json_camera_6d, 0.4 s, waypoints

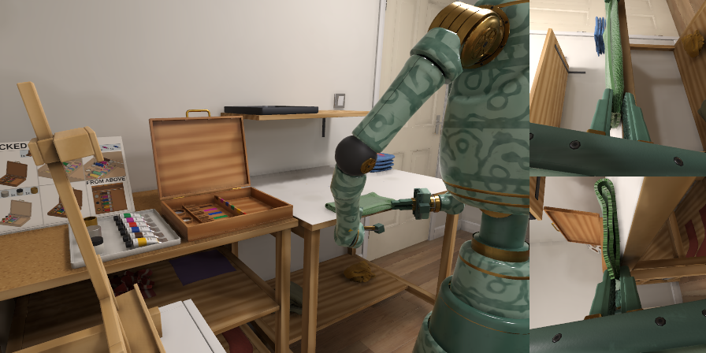R 497 109 1238, -98 6 17, 12 91 39, 8. L 307 138 1122, 32 -12 94, -20 96 19, 14. Base. Camera 397, 0 -97 -23
{"right": {"position": [0.497, 0.109, 1.238], "rotation": [0.128, -0.406, 0.905, 0.124, 0.912, 0.391], "gripper": 0.008}, "left": {"position": [0.307, 0.138, 1.122], "rotation": [0.927, 0.251, -0.280, -0.201, 0.960, 0.193], "gripper": 0.014}, "base": [0.000, 0.000, 0.000]}

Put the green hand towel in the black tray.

{"right": {"position": [0.502, 0.112, 1.230], "rotation": [0.128, -0.407, 0.904, 0.124, 0.911, 0.393], "gripper": 0.008}, "left": {"position": [0.312, 0.140, 1.114], "rotation": [0.926, 0.253, -0.280, -0.203, 0.960, 0.196], "gripper": 0.012}, "base": [0.000, 0.000, 0.000]}
